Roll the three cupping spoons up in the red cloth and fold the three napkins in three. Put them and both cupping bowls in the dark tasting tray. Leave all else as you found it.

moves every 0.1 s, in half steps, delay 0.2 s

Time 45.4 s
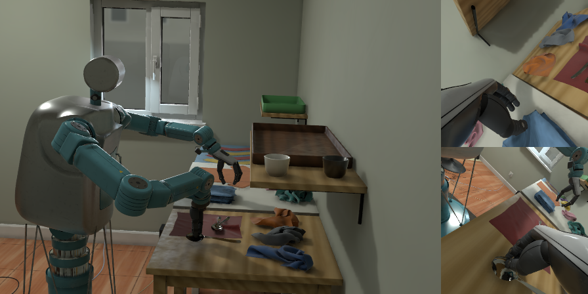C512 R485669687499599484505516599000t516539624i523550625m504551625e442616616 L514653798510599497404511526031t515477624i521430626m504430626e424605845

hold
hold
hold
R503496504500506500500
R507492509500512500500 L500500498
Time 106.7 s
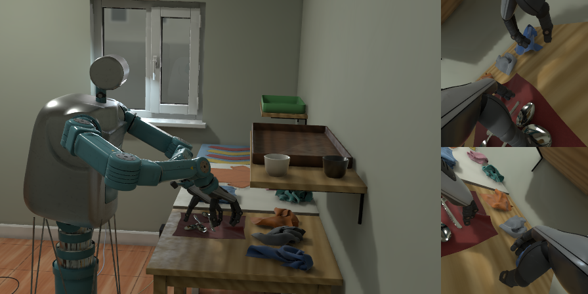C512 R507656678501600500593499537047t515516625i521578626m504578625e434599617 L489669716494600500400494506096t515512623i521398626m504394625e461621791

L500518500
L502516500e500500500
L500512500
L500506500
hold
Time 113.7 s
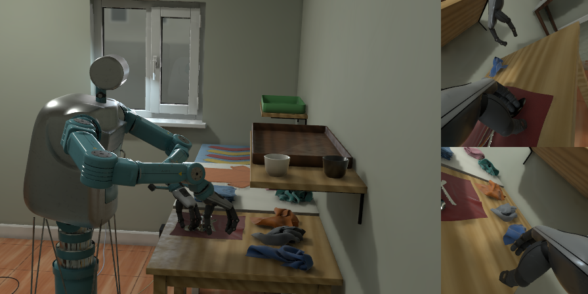C512 R504653653500600500593500537047t515516625i521578626m504578625e420595608 L475674717506600496422507562028t515475625i521432625m504432625e459622808

L502502498t500494500i500505500m500505500
L504502497
L504500497t500494500i500506500m500505500
L504500497t500495500i500506500m500505500
L505502495t500495500i500506500m500505500
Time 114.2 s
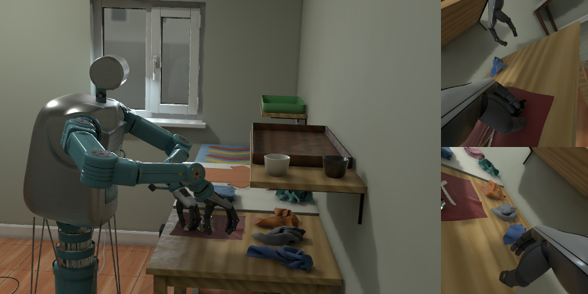C512 R504653653500600500593500537047t515516625i521578626m504578625e420595608 L476674717506600496422507562019t515470625i521436626m504436625e459622808

L505502495t500500499i500506500m500505500
L504502497t500501499i500506499m500505500
L504502497t500496499i500502499m500500499
Lt500490498i500504498m500500499
hold
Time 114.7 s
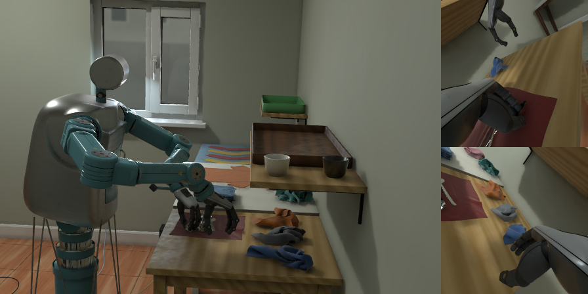C512 R504653653500600500593500537047t515516625i521578626m504578625e420595608 L477674716506600496422507562010t515469624i521444625m504443625e460621807

Lt501492498
Lt501493498m500501500
Lt501492498i499504499
Li499505498m500502499
Lt501491497i500506498
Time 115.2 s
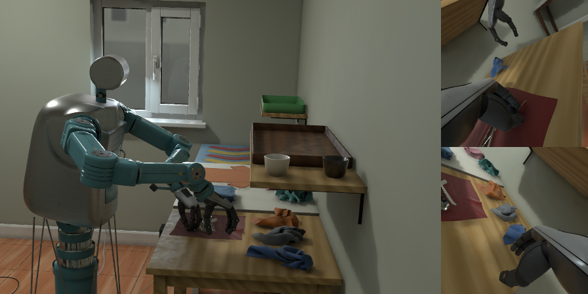C512 R504653653500600500593500537047t515516625i521578626m504578625e420595608 L477674716506600496422507562006t515464624i521444625m504442624e460621807

Lt501490497i500507498m500503499
Lt501489496m500503499
Lt501488496i499508497
hold
Lt501487495i499509496m500504498
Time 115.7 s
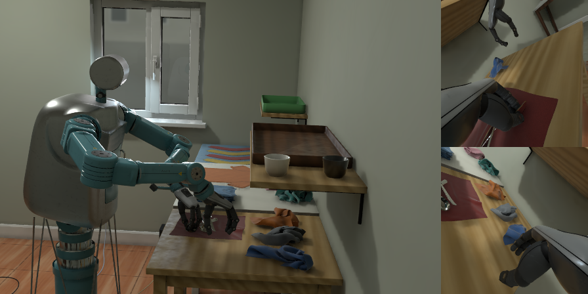C512 R504653653500600500593500537047t515516625i521578626m504578625e420595608 L477674716506600495422507562004t515463624i521445625m504442624e460621807

hold
hold
L498500498498500498500
L494494497495498495500
L491492491495498493500
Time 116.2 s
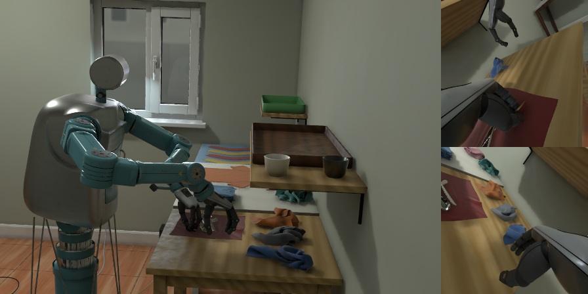C512 R504653653500600500593500537047t515516625i521578626m504578625e420595608 L477674716506600495422508562003t515462623i520446624m504443624e460621807

L488494488495496493500
L486496484495496495500
L483498482497498494500
L483498478497498496500e499506478
L483498478497496496500e499506476
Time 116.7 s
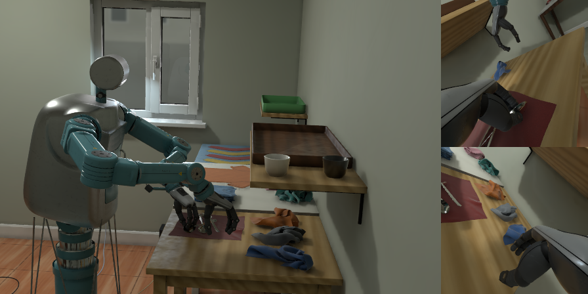C512 R504653653500600500593500537047t515516625i521578626m504578625e420595608 L474672713512599491421515559000t514460623i520446624m504444623e458624806

L485500478497496496500e497508476
L485500476497498496500t502490497
L485500476497498496500
L485500478497496496500
L487498478497496496500
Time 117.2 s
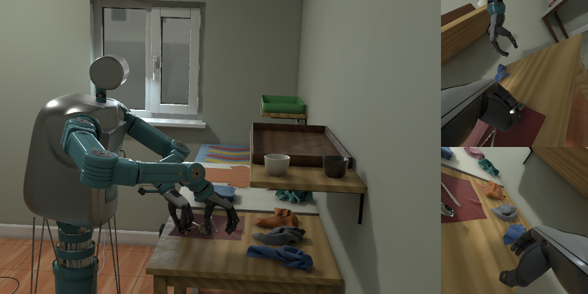C512 R504653653500600500593500537047t515516625i521578626m504578625e420595608 L470672707516598489420519557000t514460623i520446624m504444623e458626800

L489498475498496498500
L490498475500496498500
L491498477500494498500
L491498477498494498500
L490498475497496496500
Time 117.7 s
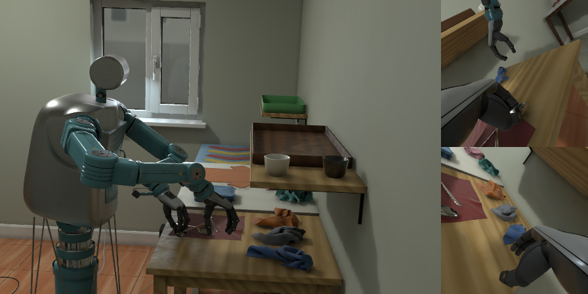C512 R504653653500600500593500537047t515516625i521578626m504578625e420595608 L467672701518598488418522553000t514460623i520446624m504444623e456629792

L490498475499496496500
L490498473500496498500
L492498475498494498500e484516472
Re502494500 L495498478t502493498i500508497m500502500e481520476
L495500480498496498500t502495499i500506498m500501500e481518480
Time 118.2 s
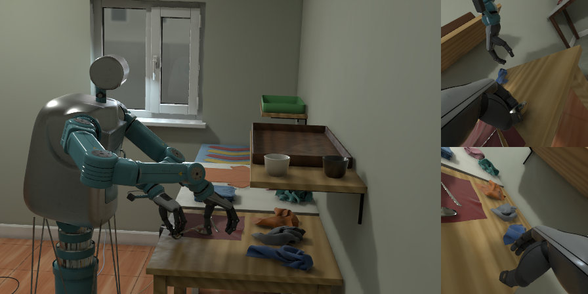C512 R504653653500600500593500537047t515516625i521578626m504578625e420595608 L465671694521597488416524549000t514460623i520446624m504444623e453631784

L496498484e481516482
L496498486500498498500i500506498m500502500e482516486
L499500490500498498500t501493498e484514490
hold
hold
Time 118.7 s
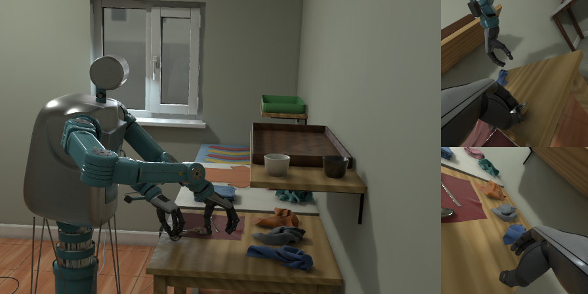C512 R504653653500600500593500537047t515516625i521578626m504578625e420594608 L464671690522597488415525547001t514461624i520447625m504444624e449636780

hold
hold
L500502500497500496500e492510503
L498504500495500491500e485518506
L496506501492500487500
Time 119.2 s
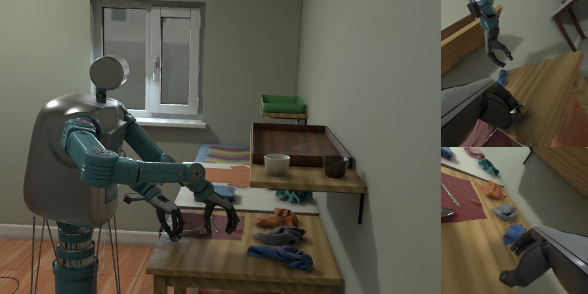C512 R504653653500600500593500537047t515516625i521578626m504578625e420594608 L464671689523596487415526546000t514461624i521447625m504444625e448637779

L496508501490500487500e479522511
L498508500490500487500t501492498i500507498m500503499e477524511
L496508501490500487500e477524511
L496506501492500487500e479520509
L496504501494500489500
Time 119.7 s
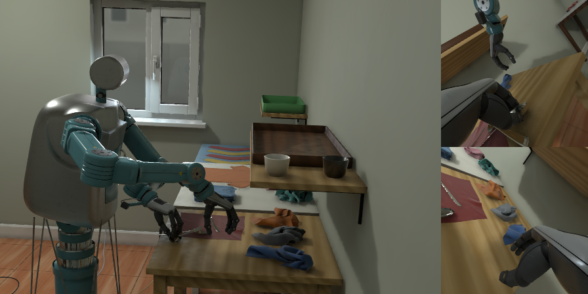C512 R504653653500600500593500537047t515516625i521578626m504578625e420594608 L464672689532593481418537544000t514461624i521447625m504444625e443642781

hold
L500502500
hold
hold
hold
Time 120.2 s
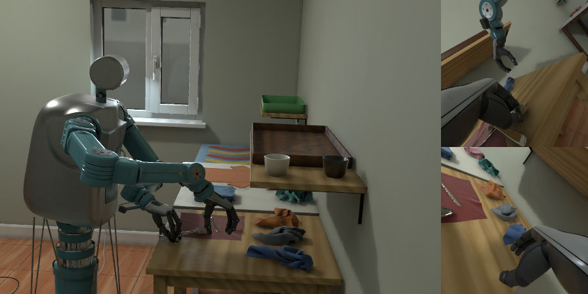C512 R504653653500600500593500537047t515516625i521578626m504578625e420594608 L463673689539589477421545542000t514461624i521448625m504445625e440645783

hold
Lt502491497e506494499
Le518484498
Le525476494
L499502496
L498500488
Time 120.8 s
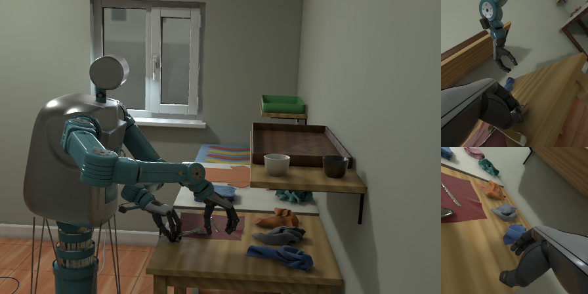C512 R504653653500600500593500537047t515516625i521578626m504578625e420594608 L463673689539589477421545542000t514461624i521448625m504445625e442643783

L493500481
L493500477
L492500475e496496474
L492500475498498500500e496494472
L492500475
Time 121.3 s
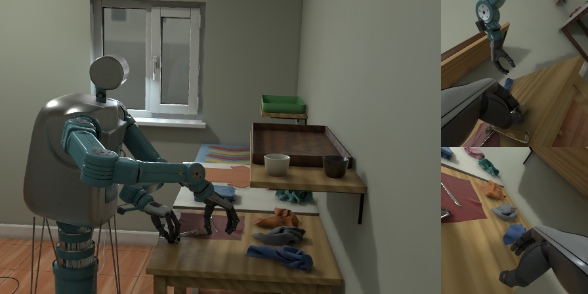C512 R504653653500600500593500537047t515516625i521578626m504578625e420594608 L462673685539589477421545542000t515461624i521447625m504445625e442641779

L492500475
L492500475
L492500475
L492500475
L492500475
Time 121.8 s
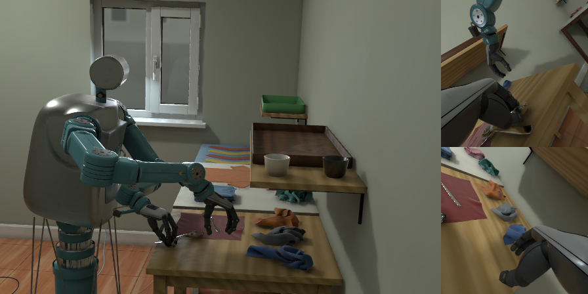C512 R504653653500600500593500537047t515516625i521578626m504578625e420594608 L461673679539589477421546541000t515461624i521447625m504445624e440640772

L492500475
L492500475500498500500
L493500477
L493500479
L494500483e501490482
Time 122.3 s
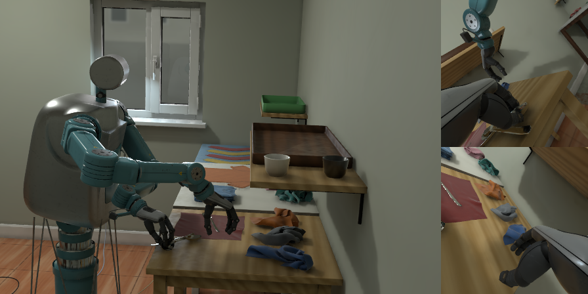C512 R504653653500600500593500537047t515516625i521578626m504578625e420594608 L459673672540589478420545540000t515461624i521447625m504445624e437640765

L496500488e508486485
R500500500 L499500494e505490491
hold
hold
hold
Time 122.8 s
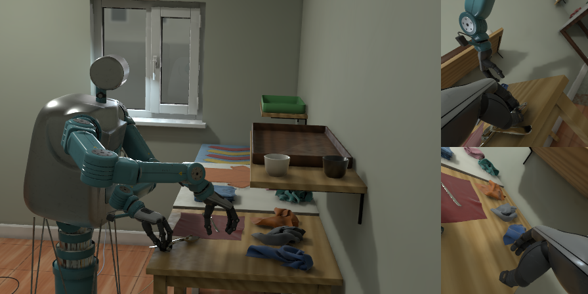C512 R504653653500600500593500537047t515516625i521578626m504578625e420594608 L457673669540589478420546540000t515461624i521447625m504445624e437638761

hold
R501500504500494500500t500505500i500495500m500495500
R501500506502488500500i500494500
R499500508502482500500t500505500i500494500m500495500
R498500512500478498500t500505500i500494500m500495500
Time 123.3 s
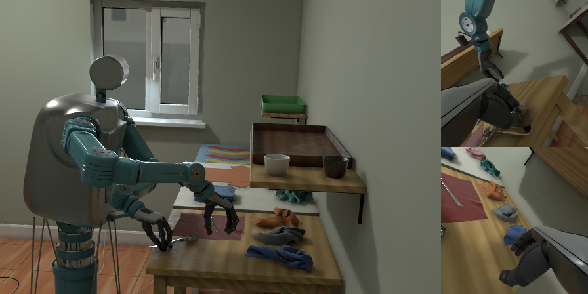C512 R504653654500600500593500538044t515517625i521576626m504577625e420594608 L457673669540589478420546540000t515461624i521447625m504445624e437638761

R498500514500476498500t500505500m500495500
R496500517502472498500t500502499i500497499m500499499
R495500519502470500500t500508498i500494498m500497499
R495502519502470500500t500501500i501500500m500499500
R493504519502470500500i500502501
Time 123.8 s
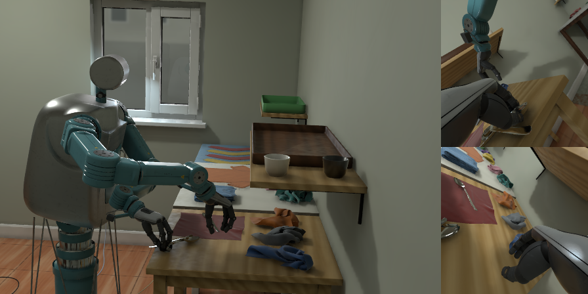C512 R503653658501600501581499558028t515525624i521567625m504569625e421595608 L457673669540589478420546540000t515461624i521447625m504445624e437638761

R493504519502470498500t500498501i500503501
R493502519502470498500
R491502521500470500500
R489502522500470500500
R489502522502468498500
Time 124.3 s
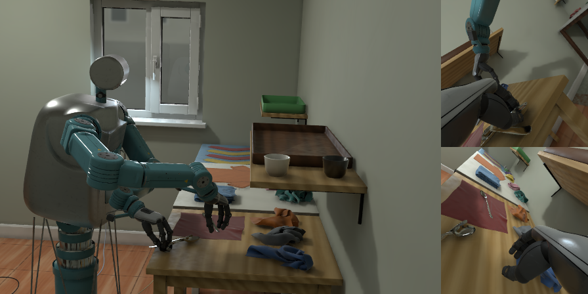C512 R501654663502600503562497578027t515526625i521568626m504568625e423597610 L457673669540589478420546540000t515461624i521447625m504445624e437638761

R489504522502468500500
R487504522502470500500e516502510
R483506525502470500500
R481506525500470500500
R478508529500470500500
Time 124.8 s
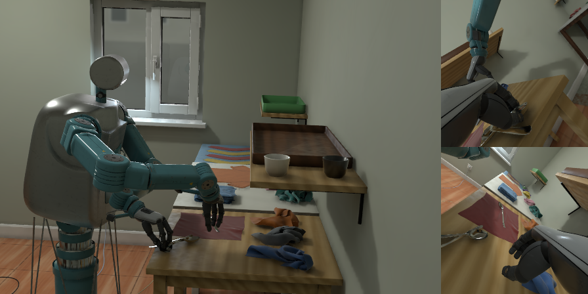C512 R498655668501600504540496591027t515526625i521568626m504568625e427599612 L457673669540589478420545540000t515461624i521447625m504445624e437638761

R476510530502470500500
R474510530502470502500
R474512528502470500500
R474512528502470500500
R474514528502470500500
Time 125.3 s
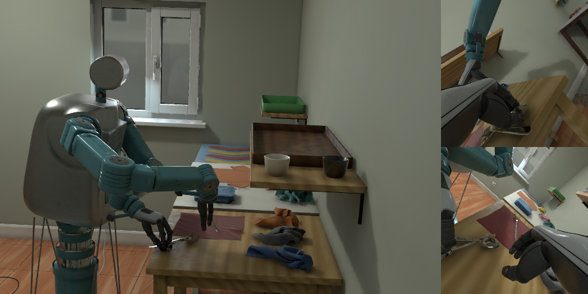C512 R492657676500600505511495599027t515526625i521568626m504568625e430601615 L457673669540589478420545540000t515461624i521447625m504445624e437638761

R475514526500470500500
R477516523500470500500
R479516521502470502500e521506517
R482516519502470502500
R488516516500470500500
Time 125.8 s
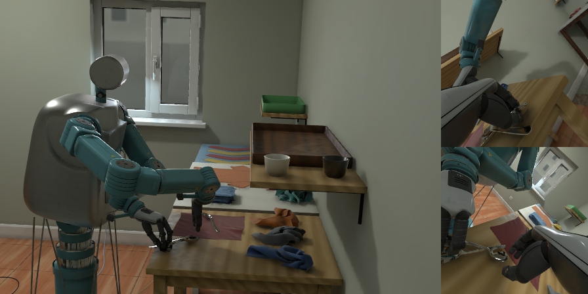C512 R485661683499600506484494598027t515526625i521568626m504568625e434604618 L457673669540589478420546540000t515461624i521447625m504445624e437638761

R489520512500474500500
R493520509500476500500
R495520507500480500500
R495520505500482500500
R495518505500484500500 Lt501491497m501503498
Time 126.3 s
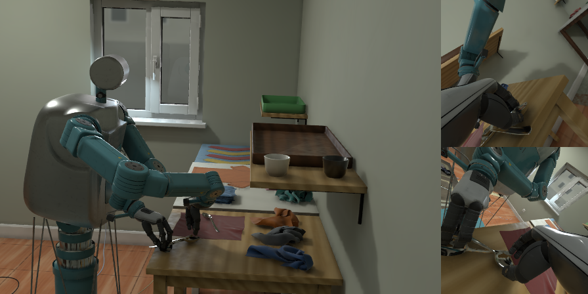C512 R482666686497600507460493591027t515526625i521568626m504568625e439606623 L457673669540589478420546540000t515461624i521447625m504445624e437638761

R498514502500488500500
R500510502500492500500
R500506500
R498502500500498500500
hold
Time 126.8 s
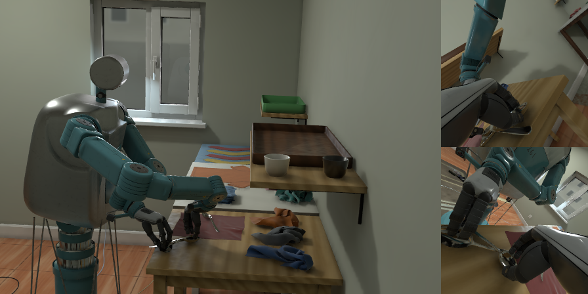C512 R481670687496600507450492586027t515526625i521568626m504568625e441609627 L457673669540589478420545540000t515461624i521447625m505445624e437638761

hold
hold
R502506500
R502512500
R500514500498500500500
R500514500
